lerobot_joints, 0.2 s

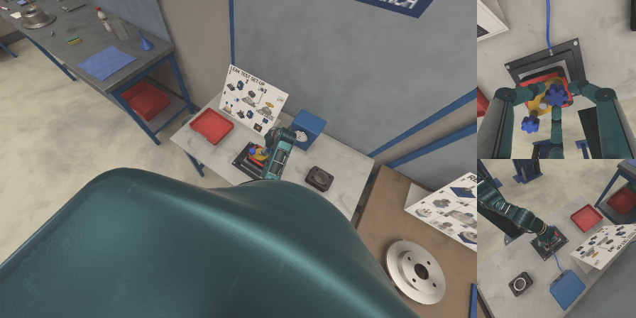R joints -9 14 97 19 -75 153, 505 101 173, 0 0 -100, -80 -60 0, 43, tips 0 -30 153, 26 15 152, -26 15 153. Torso joints 811. Base. Camera 82 33 903, 36 23 -90, 53 -85 0
{"j1.pos": -8.8, "j2.pos": 13.9, "j3.pos": 97.3, "j4.pos": 18.6, "j5.pos": -75.4, "j6.pos": 152.8, "grip.pos": 29, "thumb_x.pos": 0.0, "thumb_y.pos": -29.7, "thumb_z.pos": 152.6, "index_x.pos": 25.8, "index_y.pos": 14.9, "index_z.pos": 152.5, "middle_x.pos": -25.8, "middle_y.pos": 14.9, "middle_z.pos": 152.5, "t1.pos": 810.5, "forward.pos": 0.0, "left.pos": 0.0, "turn_left.pos": 0.0}

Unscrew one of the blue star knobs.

{"j1.pos": -9.6, "j2.pos": 13.6, "j3.pos": 97.7, "j4.pos": 15.7, "j5.pos": -74.2, "j6.pos": 157.2, "grip.pos": 14, "thumb_x.pos": 0.0, "thumb_y.pos": -17.7, "thumb_z.pos": 152.5, "index_x.pos": 15.8, "index_y.pos": 8.9, "index_z.pos": 152.5, "middle_x.pos": -15.8, "middle_y.pos": 8.9, "middle_z.pos": 152.5, "t1.pos": 810.5, "forward.pos": 0.0, "left.pos": 0.0, "turn_left.pos": 0.0}
